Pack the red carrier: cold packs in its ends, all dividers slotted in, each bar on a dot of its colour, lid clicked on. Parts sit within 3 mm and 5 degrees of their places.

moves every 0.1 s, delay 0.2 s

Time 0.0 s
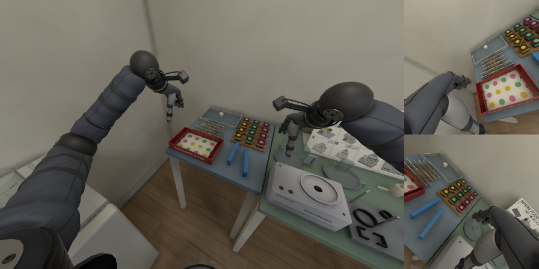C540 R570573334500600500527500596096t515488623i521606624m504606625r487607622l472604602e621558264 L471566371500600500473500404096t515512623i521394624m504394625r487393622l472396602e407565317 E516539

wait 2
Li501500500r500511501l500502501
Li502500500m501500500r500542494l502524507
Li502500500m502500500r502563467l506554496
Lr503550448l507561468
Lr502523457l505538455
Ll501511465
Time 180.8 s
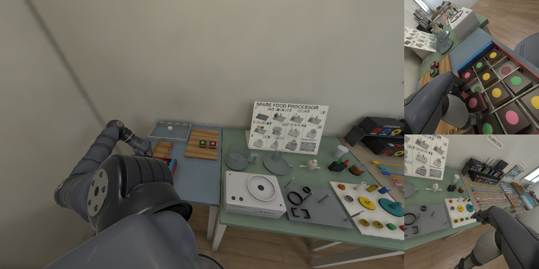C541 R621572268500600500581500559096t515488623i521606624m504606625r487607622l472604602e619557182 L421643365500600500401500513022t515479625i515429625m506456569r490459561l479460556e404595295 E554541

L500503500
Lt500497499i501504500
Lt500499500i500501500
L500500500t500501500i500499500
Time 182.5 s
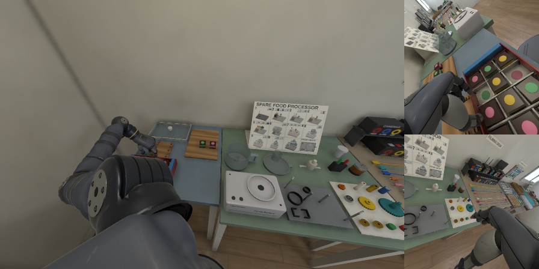C541 R621572268500600500581500559096t515488623i521606624m504606625r487607622l472604602e619557182 L429640370500600500401500513028t515483625i515424626m506456573r490459564l478460558e406595299 E554541

L548501523500499499500
L548501523500498499500l501500501
L547501522
L547501522501499500500
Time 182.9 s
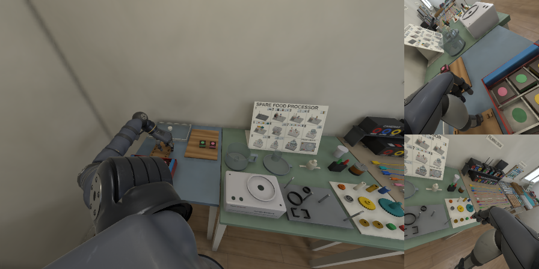C541 R621572268500600500581500559096t515488623i521606624m504606625r487607622l472604602e619557181 L450640380500600500401500511028t515483625i515424626m506456574r490460566l478461559e411596310 E554541

L547501523501498500500
L548501523
L548501522
L546501522501499499500
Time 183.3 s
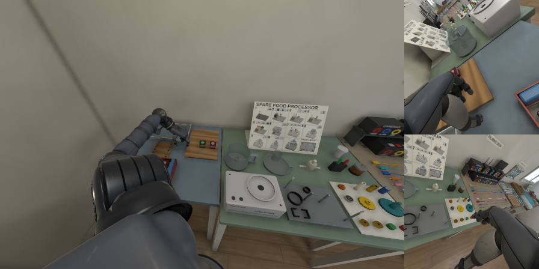C541 R621572268500600500581500559096t515488623i521606624m504606625r487607622l472604602e619557181 L474640391499600500400499508028t515483625i515424626m506456574r490460566l479461560e424595326 E554541

L542502520500498499500
L536504517
L525506511501499499500
L515507506
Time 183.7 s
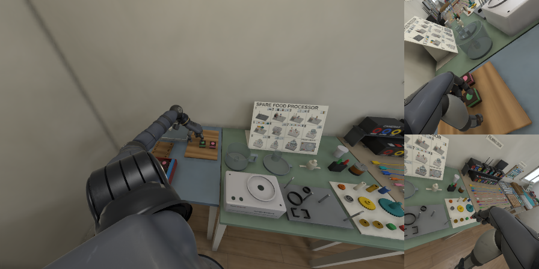C541 R621572268500600500581500559096t515488623i521606624m504606625r487607622l472604602e619557181 L491641400499600499400500506028t515483625i515424626m506456574r490460566l479461560e434595334 E554541

L506504503
hold
hold
L500500499
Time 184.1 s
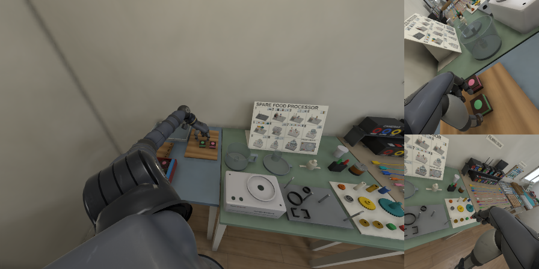C541 R621572268500600500581500559096t515488623i521606624m504606625r487607622l472604602e619557181 L499643403500600500400500505028t515483625i515424626m506456574r490460566l479461560e441596337 E554541

L501501499
L501506500
L501512500
L500514500
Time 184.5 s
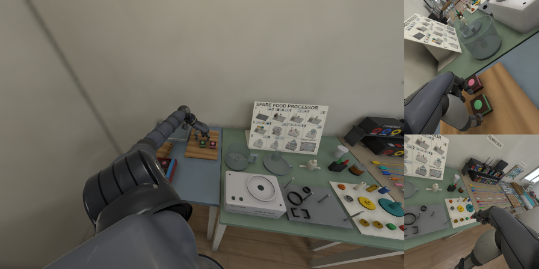C541 R621572268500600500581500559096t515488623i521606624m504606625r487607622l472604602e619557181 L499644403500600500400500505028t515483625i515424626m506456574r490460566l479461560e441596337 E554541

L500513500
L500508500
hold
hold
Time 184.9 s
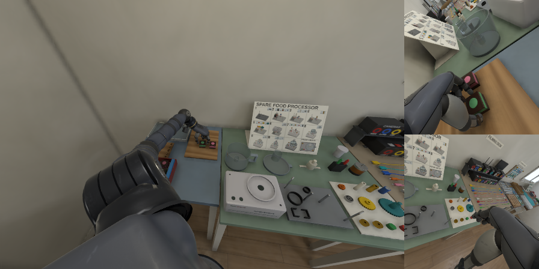C541 R621572268500600500581500559096t515488623i521606624m504606625r487607622l472604602e619557181 L499650403500600500400500505028t515483625i515424626m506456574r490460566l479461560e443598337 E554541

Lt500495500i500505500
Lt500494500
Lt500494500i500505500
Lt500499500i500501500
Lt501496499i501506499m500500499r500499499l500500499
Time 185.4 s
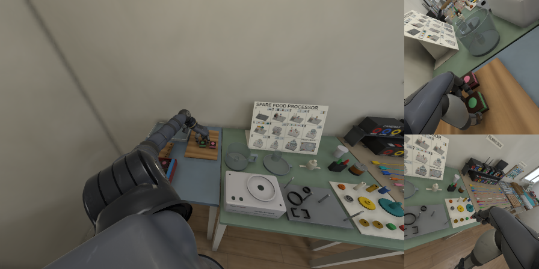C541 R621572268500600500581500559096t515488623i521606624m504606625r487607622l472604602e619557181 L499650403500600500400500505023t515479625i515427626m506456574r490460566l479461560e443598337 E554541

Lm500500497r500499498l500500497
Lt500494499i500506499r500500497
Lm500500497r500500497l500500497
Lm500500497
Lr500499498l500499498
hold
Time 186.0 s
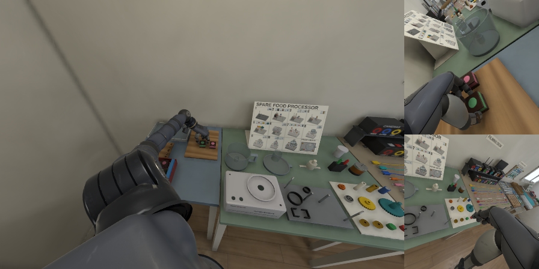C541 R621572268500600500581500559096t515488623i521606624m504606625r487607622l472604602e619557181 L499650403500600500400500505022t515479625i515428625m506456570r490460562l479461556e443598337 E554541

L500499500
L500494500
L498488499
L488485493
L476484486
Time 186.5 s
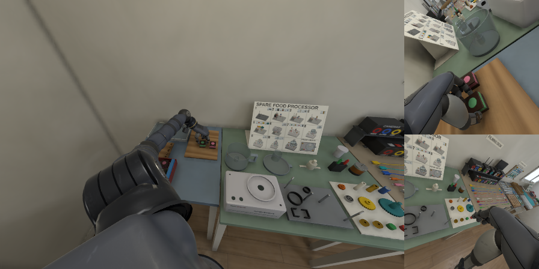C541 R621572268500600500581500559096t515488623i521606624m504606625r487607622l472604602e619557181 L499648403500600500400500505022t515479625i515428625m506456568r490459561l478460555e442597337 E554541

L465486479500501500500
L458490474
L455492473499502500500
L455493473
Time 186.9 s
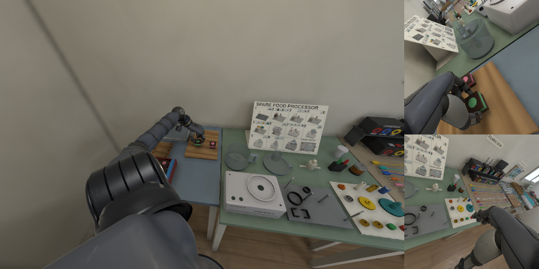C541 R621572268500600500581500559096t515488623i521606624m504606625r487607622l472604602e619557181 L489642397500600501400500506022t515479625i515428625m506456568r490459561l478460555e431596332 E554541

L455494473499502501500
L455494473
L455494473500501500500
L454494473500502500500
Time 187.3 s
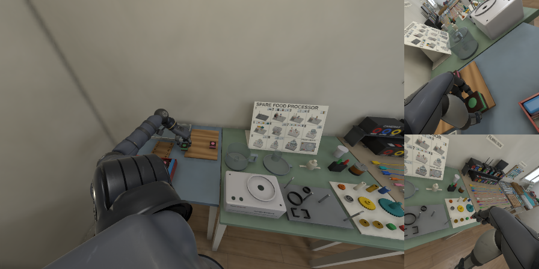C541 R621572268500600500581500559096t515488623i521606624m504606625r487607622l472604602e619557181 L467639384500600500400500509022t515479625i515428625m506456568r490459561l478460555e415596315 E554541

L454495473e481496470
L456496473499501500500
L460498476499501500500
L466501480
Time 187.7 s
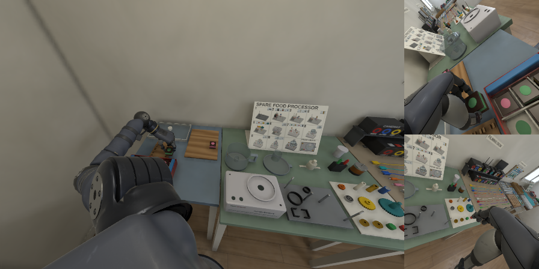C541 R621572268500600500581500559096t515488623i521606624m504606625r487607622l472604602e619557181 L447636372500600501401500510022t515479625i515428625m506456568r490459561l478460555e406596300 E554541

L477505486499501501500
L488508492
L495506497
hold
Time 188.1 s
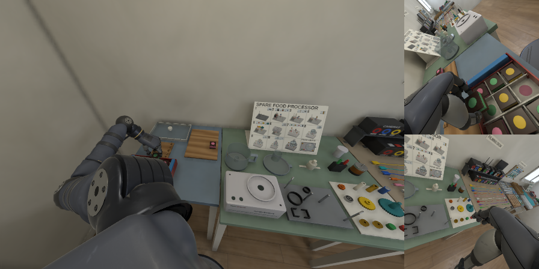C541 R621572268500600500581500559096t515488623i521606624m504606625r487607622l472604602e619557182 L435637365500600500401500512022t515479625i515428625m506456568r490459561l478460555e404595294 E554541

hold
hold
L502505500500501500500
L504511500
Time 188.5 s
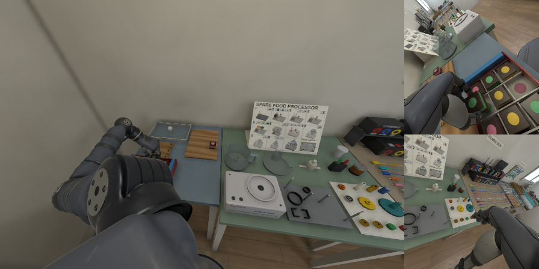C541 R621572268500600500581500559096t515488623i521606624m504606625r487607622l472604602e619557181 L433638364500600500401500512022t515479625i515428625m506456568r490459561l478460555e404596293 E554541

L506511500
L506509500
L505505499
L504502499
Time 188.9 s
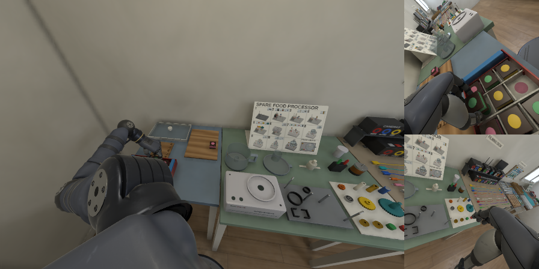C541 R621572268500600500581500559096t515488623i521606624m504606625r487607622l472604602e619557181 L436643364500600500401500513022t515479625i515428625m506456568r490459561l478460555e405597293 E554541

hold
L500500500
L494499501
L489500501
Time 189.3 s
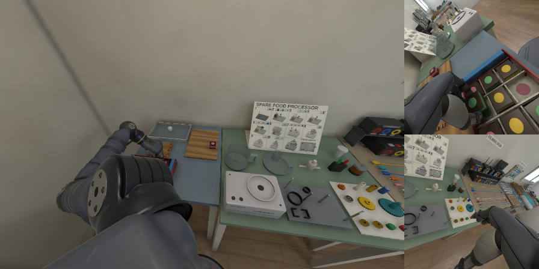C541 R621572268500600500581500559096t515488623i521606624m504606625r487607622l472604602e619557181 L437644364500600500401500513022t515479625i515428625m506456568r490459561l478460555e405598293 E554541

L493502501
L498503500
L501504500
L501504500
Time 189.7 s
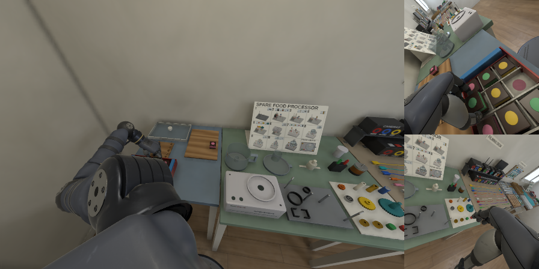C541 R621572268500600500581500559096t515488623i521606624m504606625r487607622l472604602e619557181 L434644364500600500401500513022t515479625i515428625m506456568r490459561l478460555e405597293 E554541

L500503500
Lt500496499i501504499
Lt500499500i500501500
Lt500501500i500499500
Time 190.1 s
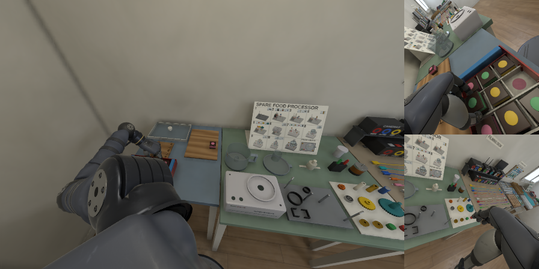C541 R621572268500600500581500559096t515488623i521606624m504606625r487607622l472604602e619557181 L434646364500600500401500513022t515479625i515428625m506456568r490459561l478460555e405598293 E554541

Lt500502500i500498500
Lt500502500i500498500
hold
Lm500500503r500500502l500500502
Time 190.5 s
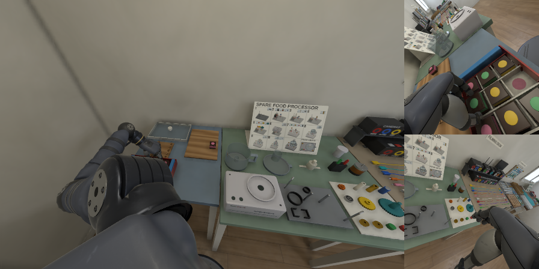C541 R621572268500600500581500559096t515488623i521606624m504606625r487607622l472604602e619557181 L434646364500600500401500513024t515480625i515426625m506456568r490459561l478460555e405598293 E554541

hold
Lm500500504l500501503
Lm500500503r500500502l500501503
hold
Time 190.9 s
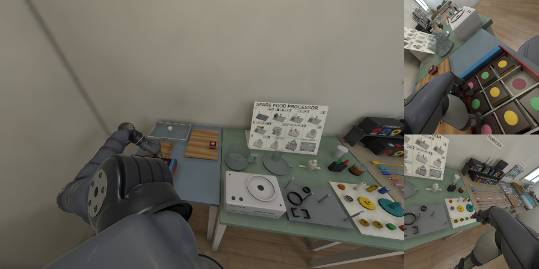C541 R621572268500600500581500559096t515488623i521606624m504606625r487607622l472604602e619557181 L434646364500600500401500513025t514481625i515425625m506457571r490459563l478460557e405598293 E554541

Lr500500502
L500497500m500500501
L502493500t500502500i500498500r500501501
L509489504r500501501l501500500
L518488508
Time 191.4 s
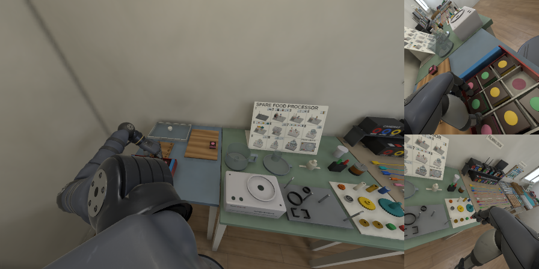C541 R621572268500600500581500559096t515488623i521606624m504606625r487607622l472604602e619557181 L434645364500600500401500513026t514481625i515425625m506457574r490459565l478461559e405597293 E554541

L529492513500499500500
L538496517
L543498520
L544499520
